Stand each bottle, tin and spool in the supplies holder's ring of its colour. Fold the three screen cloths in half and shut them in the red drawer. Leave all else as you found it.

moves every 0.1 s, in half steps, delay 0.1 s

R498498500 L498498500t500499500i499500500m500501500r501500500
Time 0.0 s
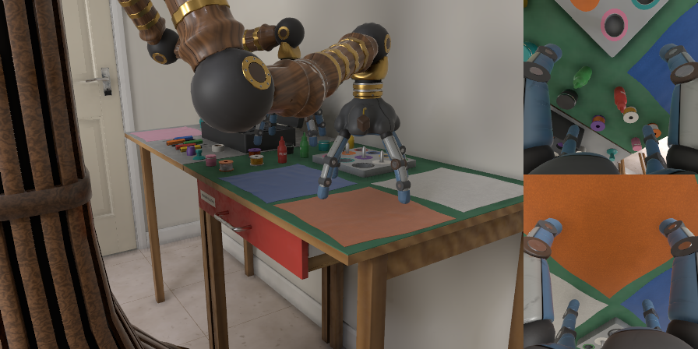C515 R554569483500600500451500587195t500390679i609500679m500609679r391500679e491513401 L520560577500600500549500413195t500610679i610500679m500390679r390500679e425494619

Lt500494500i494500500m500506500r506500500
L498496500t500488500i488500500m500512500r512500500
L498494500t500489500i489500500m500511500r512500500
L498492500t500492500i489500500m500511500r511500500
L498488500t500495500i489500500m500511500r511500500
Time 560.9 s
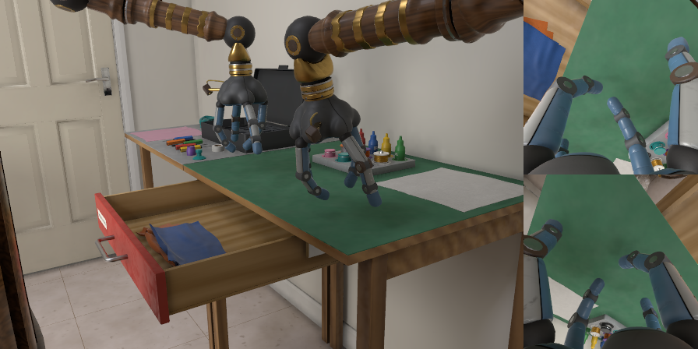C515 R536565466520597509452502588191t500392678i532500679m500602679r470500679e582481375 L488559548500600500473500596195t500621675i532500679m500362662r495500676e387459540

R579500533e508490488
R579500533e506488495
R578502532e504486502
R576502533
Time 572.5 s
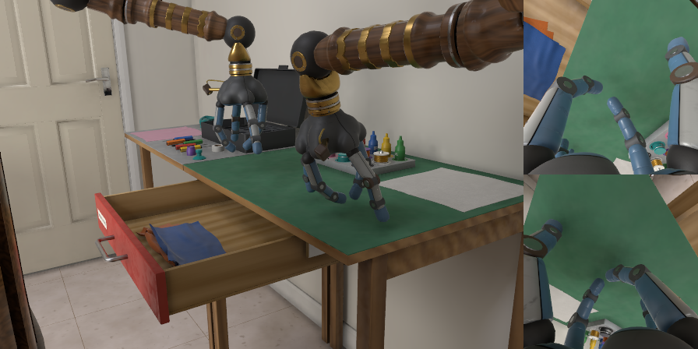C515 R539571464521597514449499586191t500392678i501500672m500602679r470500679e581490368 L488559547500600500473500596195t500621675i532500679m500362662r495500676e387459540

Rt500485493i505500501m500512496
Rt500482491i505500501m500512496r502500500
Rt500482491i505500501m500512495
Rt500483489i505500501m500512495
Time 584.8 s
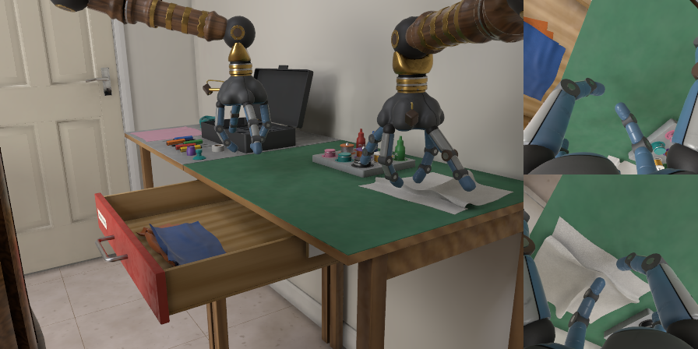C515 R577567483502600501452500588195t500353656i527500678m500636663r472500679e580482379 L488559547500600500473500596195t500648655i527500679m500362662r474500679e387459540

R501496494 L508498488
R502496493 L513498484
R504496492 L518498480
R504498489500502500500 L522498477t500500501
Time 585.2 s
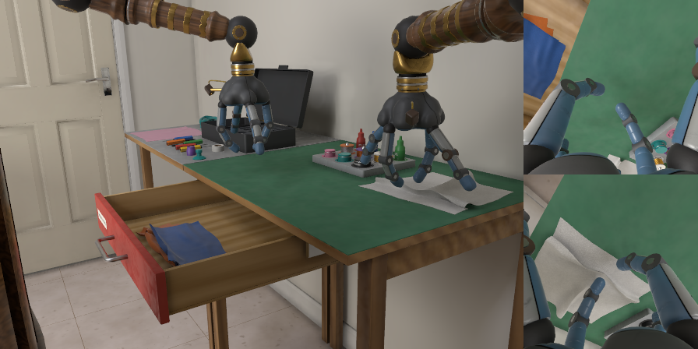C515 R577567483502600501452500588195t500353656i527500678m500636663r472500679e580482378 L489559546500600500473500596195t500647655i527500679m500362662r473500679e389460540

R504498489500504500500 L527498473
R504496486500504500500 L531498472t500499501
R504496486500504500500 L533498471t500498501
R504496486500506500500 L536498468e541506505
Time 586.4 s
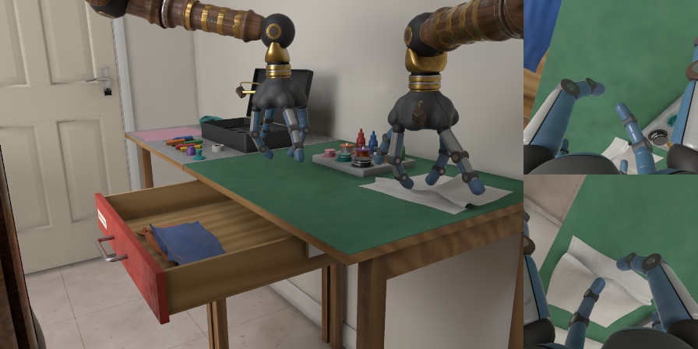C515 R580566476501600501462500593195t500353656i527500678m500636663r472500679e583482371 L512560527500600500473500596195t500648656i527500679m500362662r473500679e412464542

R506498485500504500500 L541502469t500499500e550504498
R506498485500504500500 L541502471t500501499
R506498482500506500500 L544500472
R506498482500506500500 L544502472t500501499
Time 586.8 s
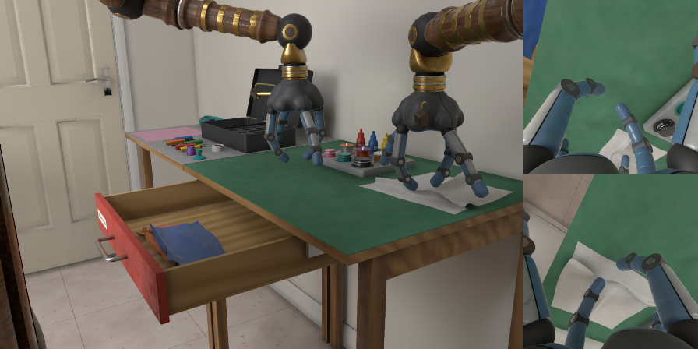C515 R582566473501600501466500594195t500353656i527500678m500636663r472500679e584483368 L521561520500600500473500596195t500646656i527500679m500362662r473500679e422465541

R506500485498506501500 L544504472
R506500485498506501500 L544504472
R504500483500506500500 L545506473t500501500
R504500483500506500500 L544506474e554508487
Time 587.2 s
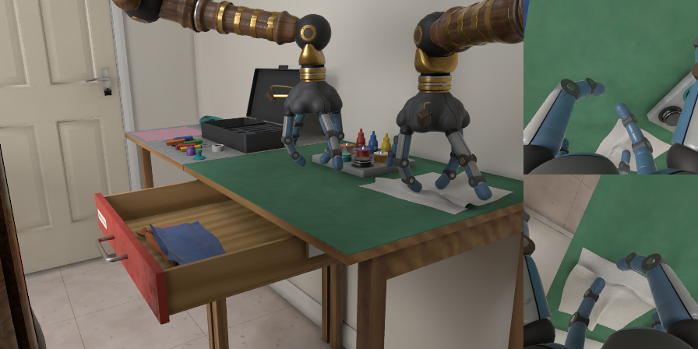C515 R583566470500600500470500596195t500353656i527500678m500636663r472500679e584484365 L531562514500600500473500596195t500647655i527500679m500362662r473500679e432468539

R504500483 L545506476t500499500e554504487
R504500483 L543506477t500498502
R504500483 L543508477t500499501
R506500485 L543508480t500500499
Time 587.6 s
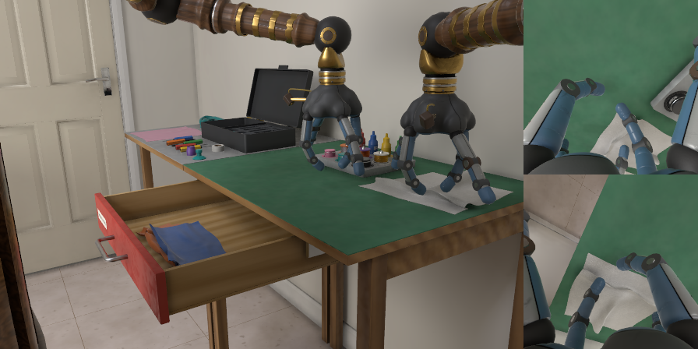C515 R584567466500600500473500596195t500353656i527500678m500636663r472500679e585484362 L541564509500600500473500596195t500647656i527500679m500362662r473500679e443469536

R504500483 L544510482t500499500
R503502485 L543512483t500500499
R503508485e501500494 L540514485t500501499
R503512485 L535516489t500502499
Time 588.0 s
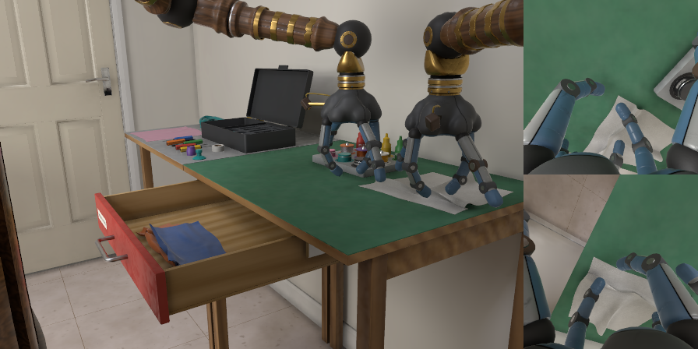C515 R585567463500600500473500596195t500353656i527500678m500636663r472500679e586485359 L551567505500600500473500596195t500646656i527500679m500362662r473500679e453472531

R502516490 L522518492
R499518496 L509520495
R499518498 L502518499t500499501
R499518498 L499518498e511506494
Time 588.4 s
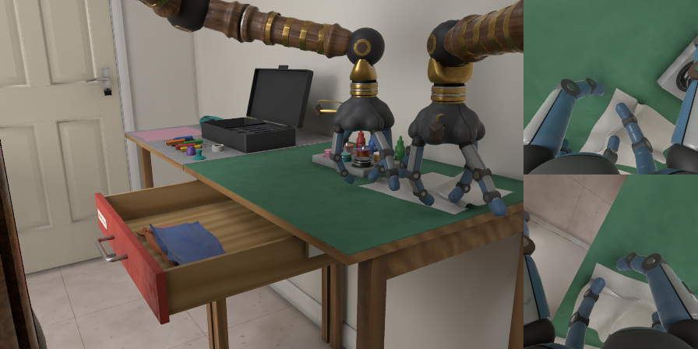C515 R586571461500600500473500596195t500353656i527500678m500636663r472500679e585486358 L557571504500600500473500596195t500648655i527500679m500362662r473500679e458474528

R497514500 L499514498t500499501
R499508498 L499506498
L499502498
Li500499500
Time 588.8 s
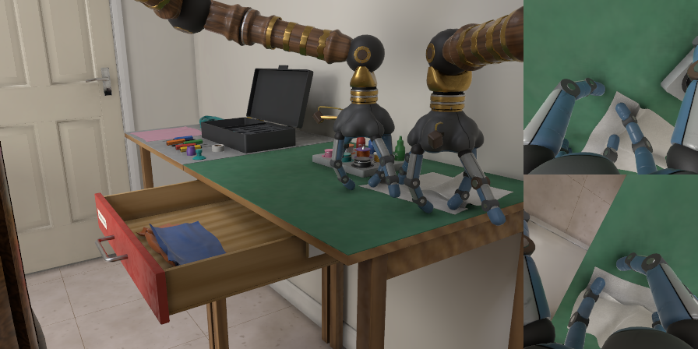C515 R586574461500600500473500596195t500353656i527500678m500636663r473500679e585488358 L557574504500600500473500596195t500647656i527500679m500362662r474500679e459475528

hold
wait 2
R499500498500500503500 L499502498498500501500
R499500498498500504500 L499502498498500504500i499499501
R499500498498500504500 L499502498498500504500
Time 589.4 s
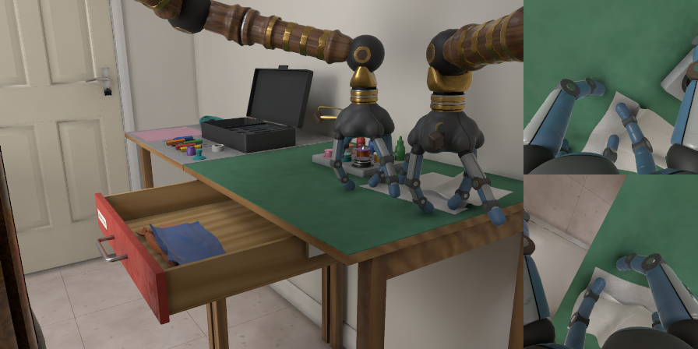C515 R586574461500600500473500596195t500353656i527500678m500636663r473500679e585488358 L557574504500600500473500596195t500647656i527500679m500362662r474500679e459475528

R499502498498502504500 L497502497498500504500
R496502498 Li500499499
R492502496498500501500 L495502497
R489502493 L491502495i501500499
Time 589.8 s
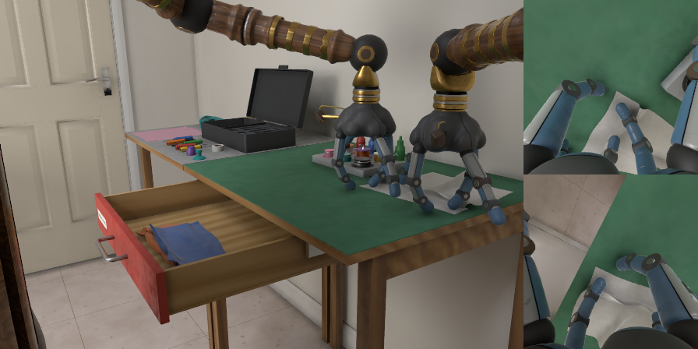C515 R586574461498600499474500596195t500353656i527500678m500636663r473500678e584488359 L557574504498600499473501596195t500647656i527499679m500362662r474500678e460475527

R488502492 L489502493i501501500
R484502490 L486502493
R481502490 L485504491
R481502490 L484504490r503498499
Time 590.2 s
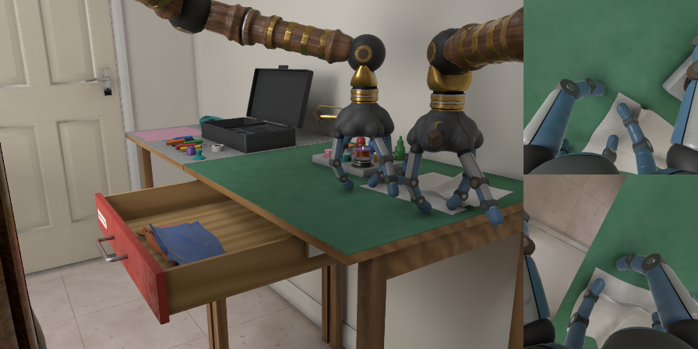C515 R584574460498600499473501596195t500353656i527500678m500636663r471501679e585488357 L556574503498600499473500596195t500647656i527500679m500362662r471501679e459475528

R481504490e500500500 L484504490r505497498
R481504490 L484504490r507496497
R481504490 L484502490r508497497
R480504488 L485500491r506498499
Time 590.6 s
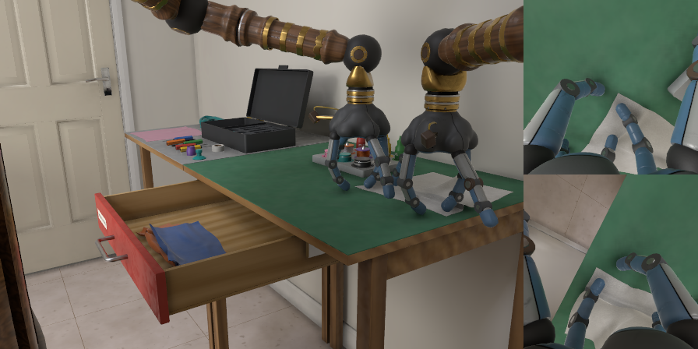C515 R582574459498600499473501596195t500353656i527500678m500636663r470501679e585488356 L554574502498600499473500596195t500647656i527500679m500362662r473500679e457475528

R481504487 L485500491r501501501
R480504488 L487500490i500500501r496502502
R481504490 L485500491r495503501
R481504490 L485502491r497501501
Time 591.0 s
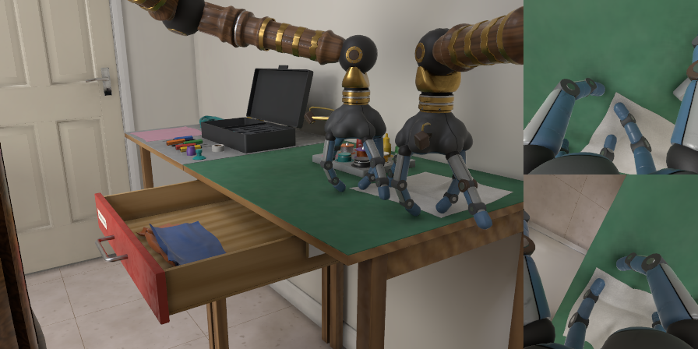C515 R578574457498600499473501596195t500353656i527500678m500636663r470501679e585489354 L551574500498600499473501596195t500647656i527500679m500362662r477498678e455476529

R480504488 L485502491
R480504488 L484504493
R481504490 L484504493
R484504490 L485504491
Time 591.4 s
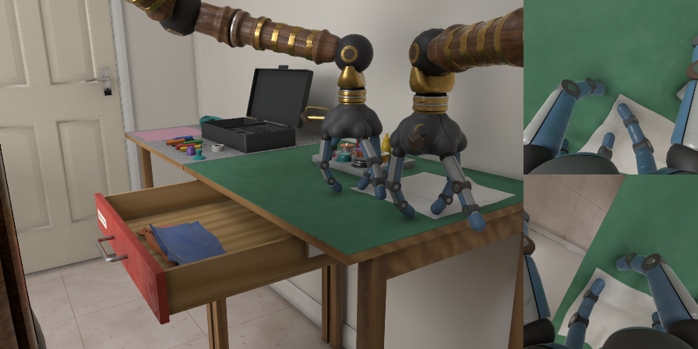C515 R575574455498600499473501596195t500353656i527500678m500636663r470501679e585490352 L548574499498600499473501596195t500647656i527500679m500362662r470500680e453476530

R485504491 L488506492
R488504492 L491506495
R489504493 L491506495
Le507500496
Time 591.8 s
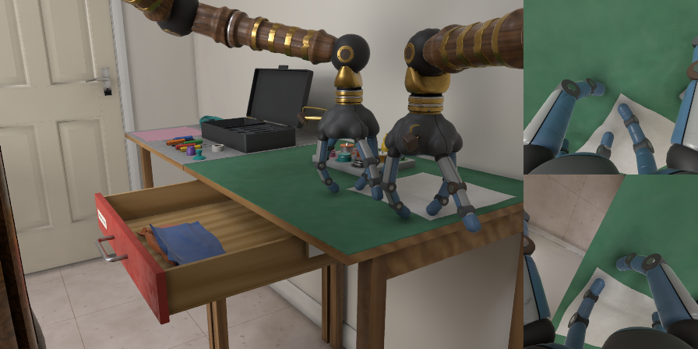C515 R573574454498600499473501596195t500353656i527500678m500636663r470501679e585491351 L547574498498600499473500596195t500647656i527500679m500362662r469501680e452476531

hold
hold
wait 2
R495504497
R493504495 L492506496
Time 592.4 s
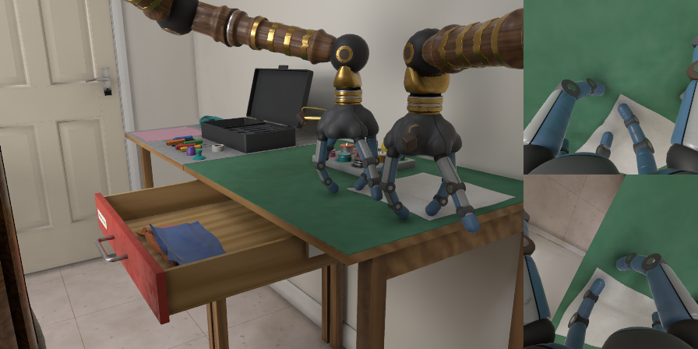C515 R572574454498600499473501596195t500353656i527500678m500636663r470501679e584491351 L546574498499600499473501596195t500647656i527500679m500362662r469501680e452475531

R491504495 L489506493
R489504493 L486506493
R485504491 L485506491
R484504490 L482506491
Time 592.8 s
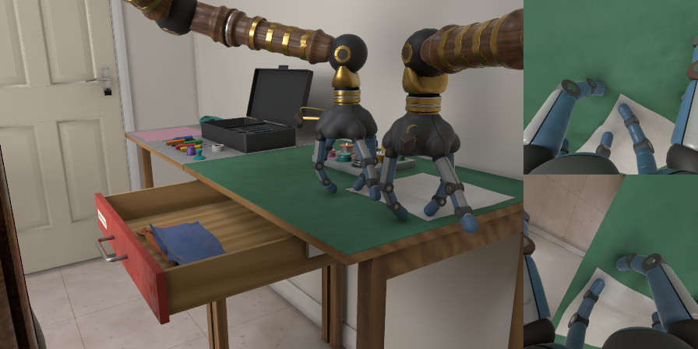C515 R571574453498600499473501596195t500353656i527500678m500636663r470501679e584491351 L545574497499600499473500596195t500647656i527500679m500362662r468501680e451475531

R482504491 L481506490
R481504490 L480506488
R480504488 L479504487
R479502487e499502498 L477504488
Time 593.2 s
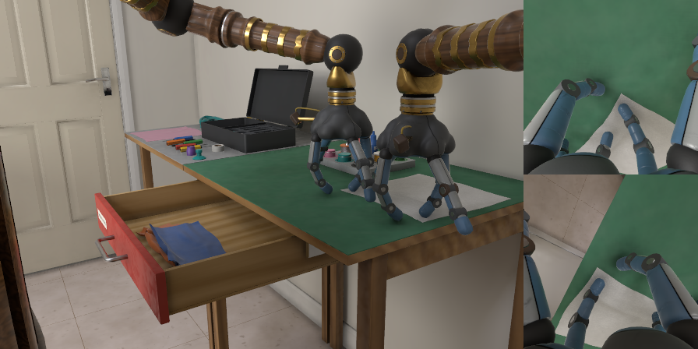C515 R568574452498600499473501596195t500353656i527500678m500636663r470501679e584492350 L543574496499600499473501596195t500647656i527500679m500362662r468501680e449476532

R477502488e500500500 L477504488
R480502488 L477504488
R480502488 L479504487
R479502487 L479504487
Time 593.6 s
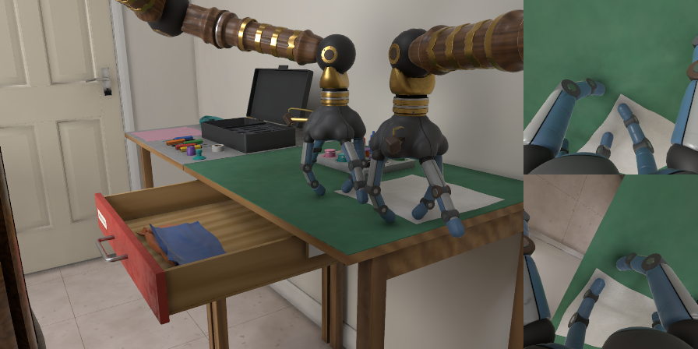C515 R564574449498600499473501596195t500353656i527500678m500636663r471501679e584492348 L538574493498600499473500596195t500647656i527500679m500362662r469501680e446476533

R479502487 L479504487
R477502488 L477504488e496500501
R478502489 L477504488e498498501
R480502488 L479504487
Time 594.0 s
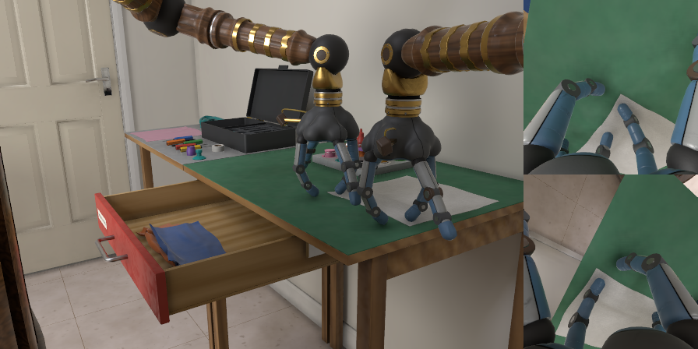C515 R560574447498600499473501596195t500353656i527500678m500636663r471501679e584493347 L534574491498600499473500596195t500647656i527500679m500362662r469501680e444476533

R480502488 L480504488
R480502488 L477504488
R479502487 L477504488
R479502487 L479504487
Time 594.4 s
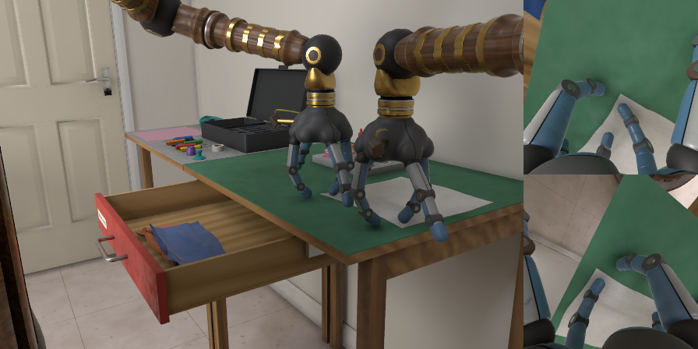C515 R556574445498600499473501596195t500353656i527500678m500636663r471501679e584494345 L530574489498600499473500596195t500647656i527500679m500362662r469501680e441476534

R480502488 L479502487
R480502488 L479502487
R479502487 L480502488
R479502487 L480502488
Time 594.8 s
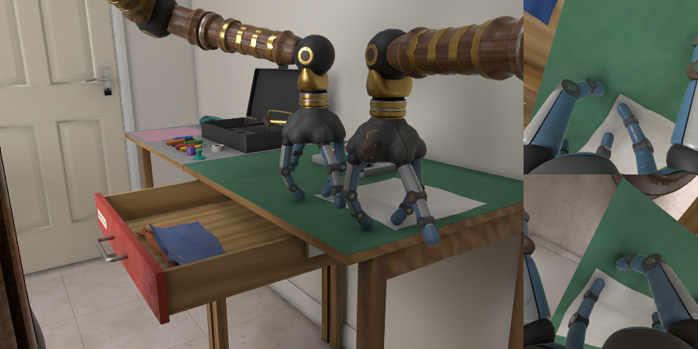C515 R552574443498600499473501596195t500353656i527500678m500636663r471501679e583495344 L526574487498600499473501596195t500647656i527500679m500362662r470501680e439476535

R480502488e500500500 L480502488
R480502488 L480502488
R481502490 L480502488
R481500490 L481502490
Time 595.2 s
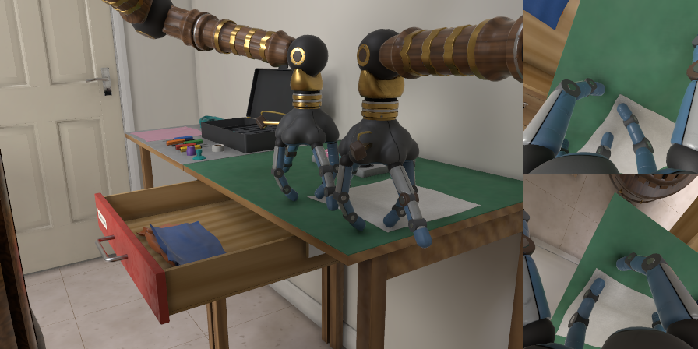C515 R549574441498600499473501596195t500353656i527500678m500636663r471501679e583496343 L522574485498600499473500596195t500647656i527500679m500362662r470500680e436477535

R484500490 L482502491
R487502490 L485502491
R488500492 L488502492
R489500493 L489502493
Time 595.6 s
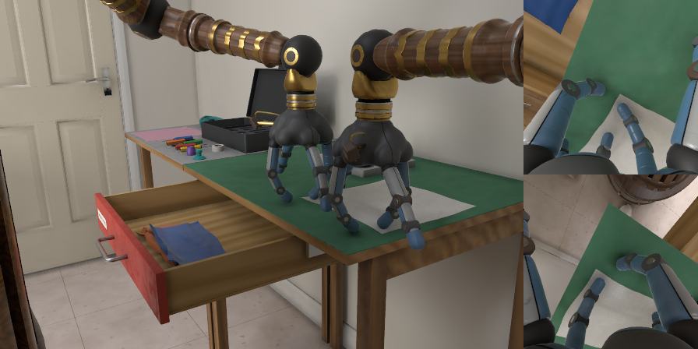C515 R546574439498600499473501596195t500353656i527500678m500636663r471500679e583497342 L520574484498600499473501596195t500647656i527500679m500362662r470500680e434477536

R492500496 L491502495
R495500497 L493502495
hold
hold
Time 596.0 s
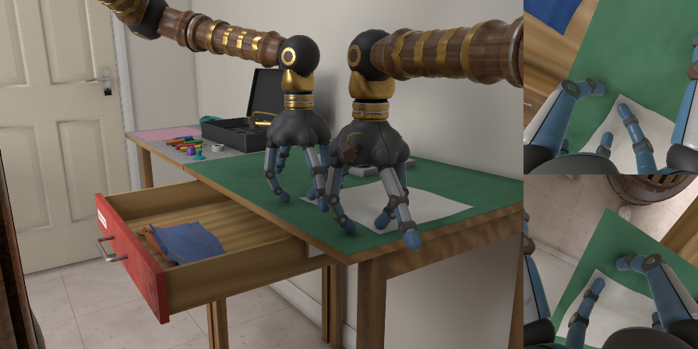C515 R545574439497600498473501596195t500353656i527500678m500636663r471500679e582497342 L518574483498600499473501596195t500647656i527500679m500362662r470501680e433477536

R499496498 L496498498
R499490498 L496492498
R499484498 L499484498e507488502
R499480498 L499480498e505484503
R499484498 L500482497
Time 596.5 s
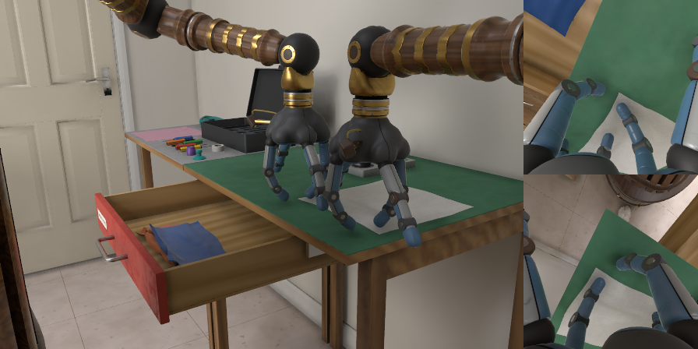C515 R544572439497600498473501596195t500353656i527500678m500636663r472500679e583496342 L518572483497600499473501596195t500647656i527500679m500362662r472500679e433476536

R499490498 L500488497
R499494498
hold
L499498498
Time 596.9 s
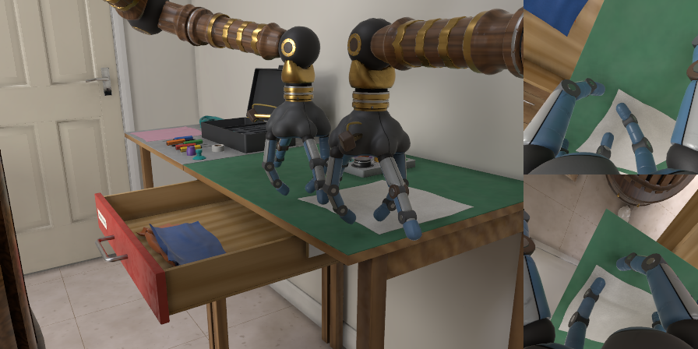C515 R544570439497600498473501596195t500353656i527500678m500636663r472500679e583495342 L518570483497600499473500596195t500647656i527500679m500362662r472500679e434474537

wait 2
R502498499 L503500500
R506498501 L504498502
R511498504 L511498504
R516498507 L516498507
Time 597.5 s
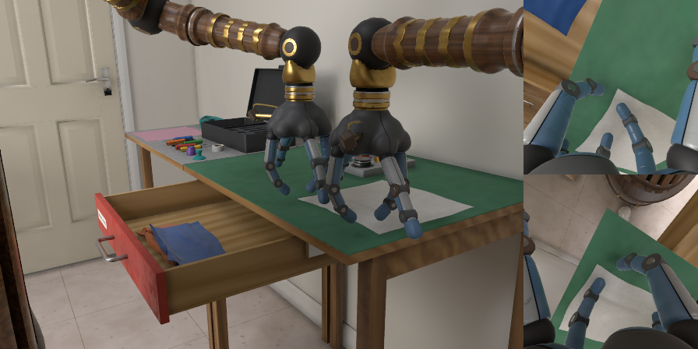C515 R545570439497600498473501596195t500353656i527500678m500636663r472500679e583495342 L519570483497600499473501596195t500647656i527500679m500362662r472500679e434474537

R522498508 L520498509
R526498510502500499500 L523498512
R527498511 L527498514500500497500
R529498513 L530498514
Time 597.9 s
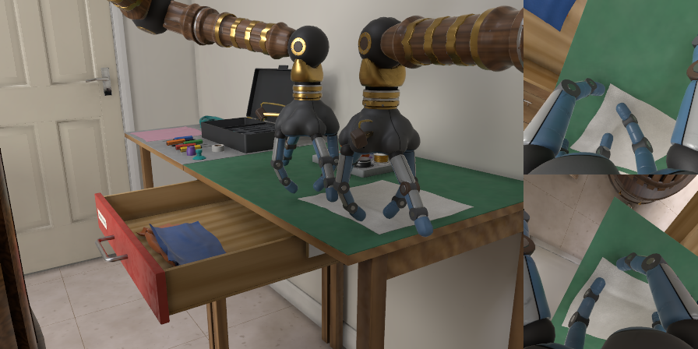C515 R549570441497600498473501596195t500353656i527500678m500636663r472500679e584494343 L523570485497600499473501596195t500647656i527500679m500362662r472500679e437474536

R529498513502500499500 L528498516
R531498513e506488508 L528498516502500499500
R531498513 L528498516
R531498513500500497500 L531498516e525494495
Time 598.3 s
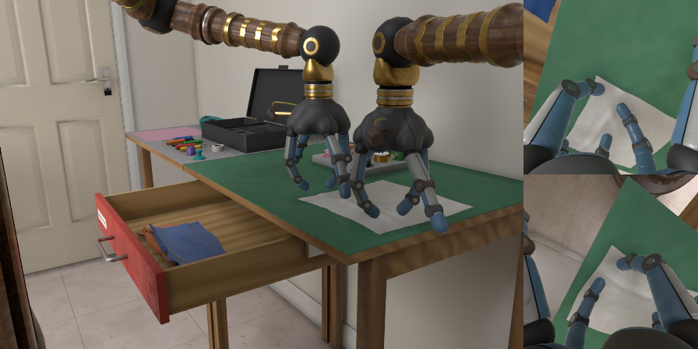C515 R557569444498600499473500596195t500353656i527500678m500636663r472500679e585492344 L530570489498600499473501596195t500647656i527500679m500362662r472500679e440474535

R530498514502500496500 L532498517502500496500
R534500516 L534500519
R535500518 L534500519
R537500516502500499500 L535500518
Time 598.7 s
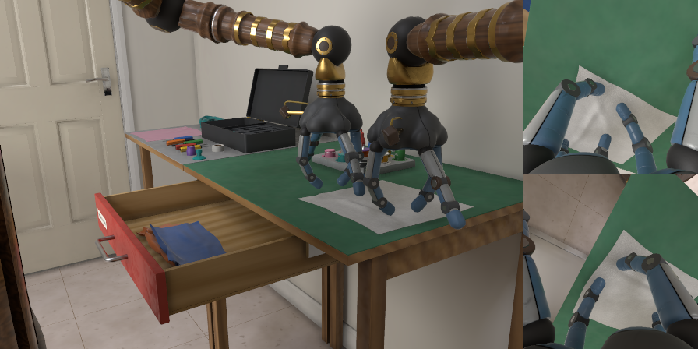C515 R564570447499600499473500596195t500353656i527500678m500636663r472500679e585491346 L538570493499600499473501596195t500647656i527500679m500362662r472500679e445474534

R535500515 L534500519
R533500515 L532500517
R529500513e503490516 L528500516e526496491
R523502512 L523500512
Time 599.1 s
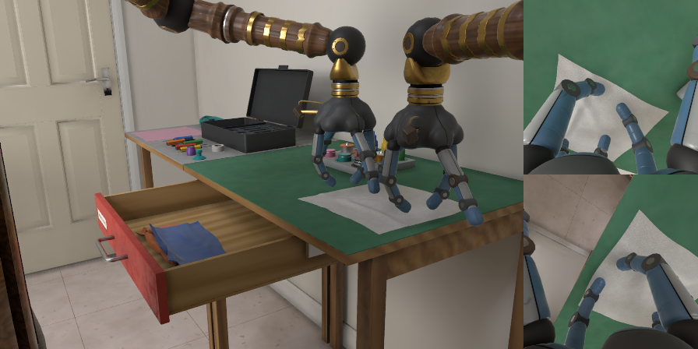C515 R573570451499600500473500596195t500353656i527500678m500636663r472500679e586489348 L546570497499600499473501596195t500647656i527500679m500362662r472500679e450474532

R518504509 L516502510
R512506505 L511506507
R507512502 L507512502
R501516502 L503516500
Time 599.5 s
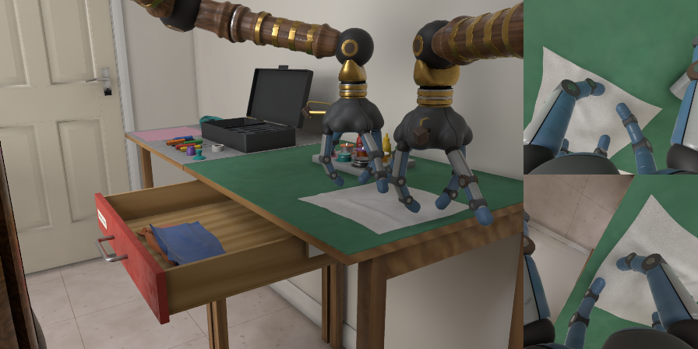C515 R577571453500600500473500596195t500353656i527500678m500636663r472500679e586488350 L550571500500600499473501596195t500647656i527500679m500362662r472500679e454474531

R500514500 L500514500
R500510500 L500508500
R499504498 L499504498
hold
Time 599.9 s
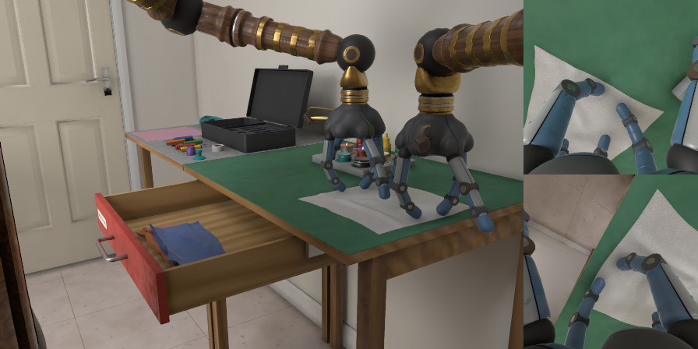C515 R578574454500600500473500596195t500353656i527500678m500636663r473500679e585490350 L551574500500600499473501596195t500647656i527500679m500362662r473500679e454476530

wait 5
L499500498
hold
hold
Li495500500r505500500
hold
Lr505500500
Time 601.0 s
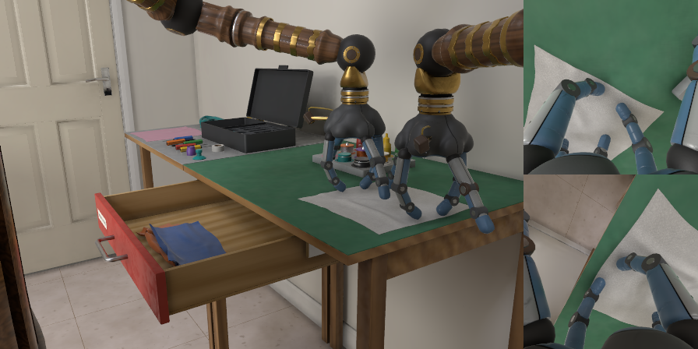C515 R578574454500600500473500596195t500353656i527500678m500636663r473500679e585490350 L551574500500600499473500596195t500647656i527500679m500362662r473500679e454476530

Li495500500r505500500
L500502500i495500500r505500500
Li495500500r505500500
Li494500500r506500499
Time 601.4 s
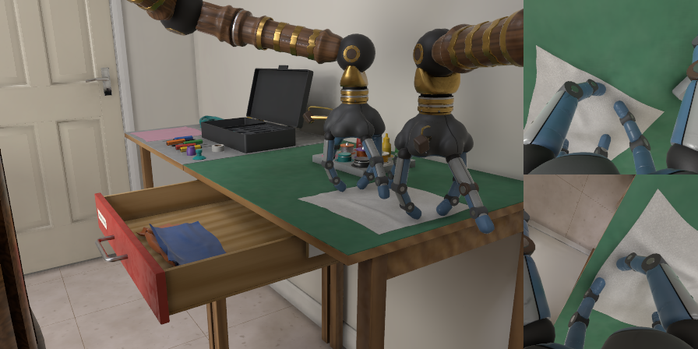C515 R578574454500600500473500596195t500353656i527500678m500636663r472500679e585490350 L551574500499600499473500596195t500647656i525500681m500362662r480500680e454475530

Li493500499
Li492500498
Li491500497
hold
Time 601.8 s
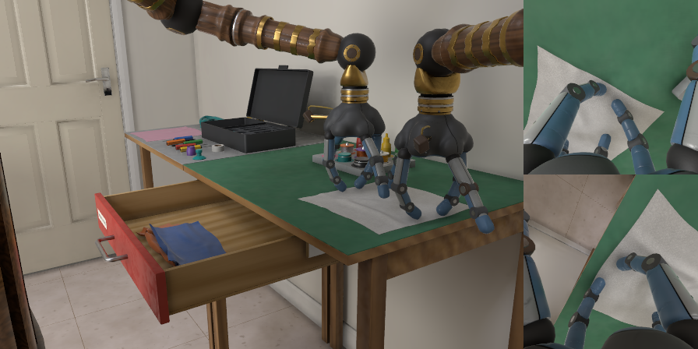C515 R578574454500600500473500596195t500353656i527500678m500636663r472500679e585490350 L550573500499600499473500596195t500647656i524500682m500362662r485500679e455475530

hold
Ri495500500r505500500
hold
Ri495500500r505500500 Lt500500499
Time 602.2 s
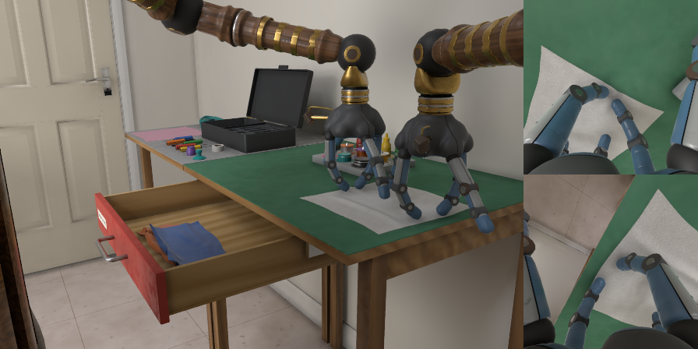C515 R578574454500600500473500596195t500353656i526500679m500636663r473500679e585490350 L551574500499600499473500596195t500647656i518500680m500362662r485500679e455476529

Ri495500500r505500500
Ri495500500r505500500 Lt500501499
Ri495500500r505500500
Ri495500500r505500500
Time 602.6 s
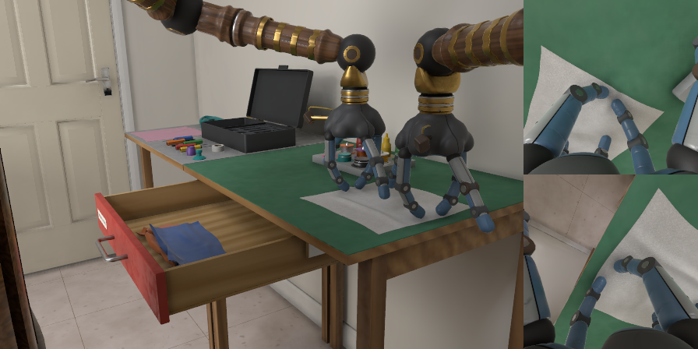C515 R578574454500600500473500596195t500353656i521500679m500636663r475500680e585490350 L551574500499600499473500596195t500647656i518500680m500362662r485500679e455476530

Rr505500500
Rr506500499
Rr507500498
Rr508500497
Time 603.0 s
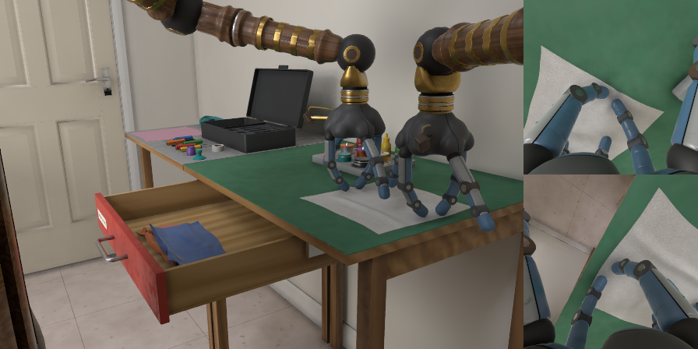C515 R578574454501600500473500596195t500353656i515500679m500636663r477500682e585490350 L551574500499600499473500596195t500648655i518500680m500362662r485500679e455476530

hold
hold
Rt500500499r504500499 Li497500499
hold
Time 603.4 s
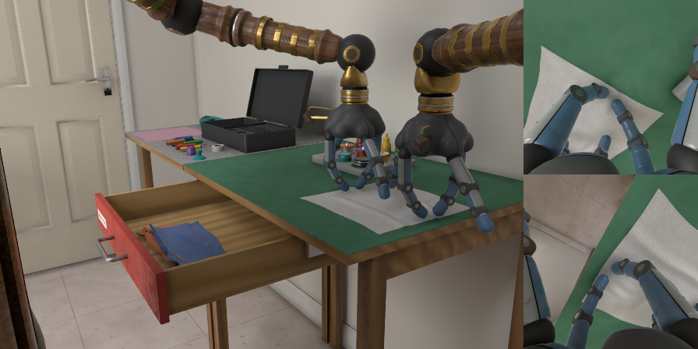C515 R578574454501600500473500596195t500353656i515500679m500636663r482500680e585490350 L551574500499600499473500596195t500648655i518500680m500362662r485500679e454476530

hold
Rt500499499r503500499
R495504497
R492504496
R491504495
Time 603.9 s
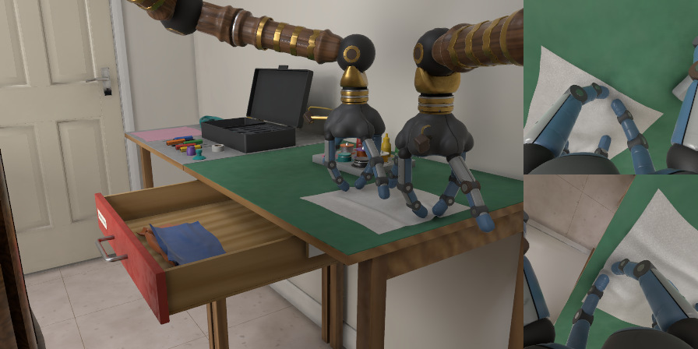C515 R578574454501600500473500596195t500353655i515500679m500636663r482500680e585490350 L551574500499600499473500596195t500648655i518500680m500362662r485500679e454476530

R491504495
R491502495
R491502495
R493502495
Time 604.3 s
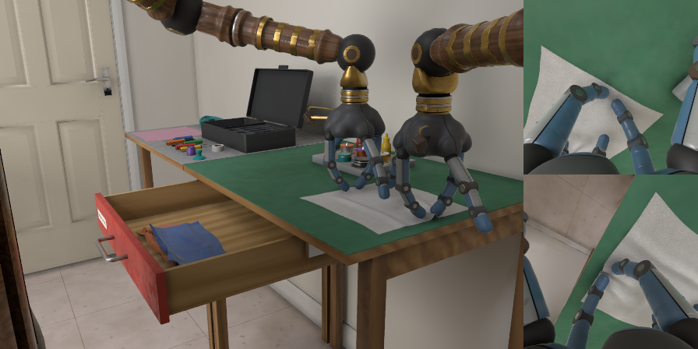C515 R577574453501600500473500596195t500352655i515500679m500636663r483500680e585490350 L551574500499600499473500596195t500648655i518500680m500362662r485500679e454476530

R495502497
R495502497
hold
hold
